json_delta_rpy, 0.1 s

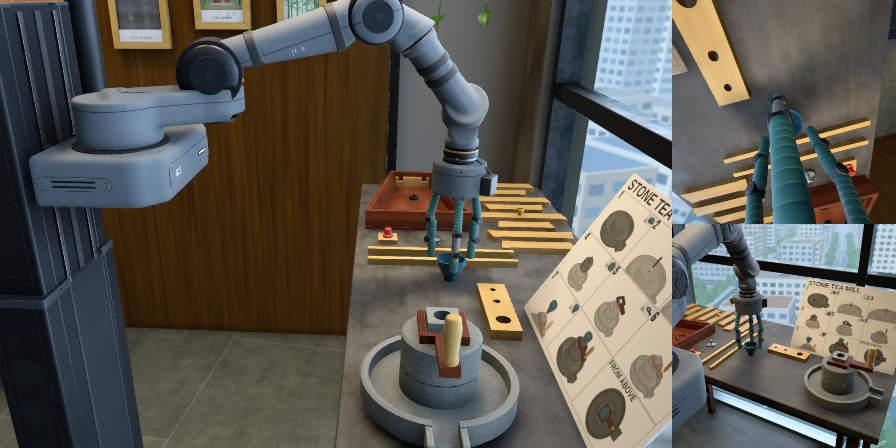R 633 168 52, -1 0 -100, -88 -48 1, 76. Base. Camera 480 -914 545, -7 93 -37, 100 7 0

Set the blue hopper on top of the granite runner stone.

{"arm": {"position": {"x": -0.5, "y": 0.4, "z": -1.7}}}
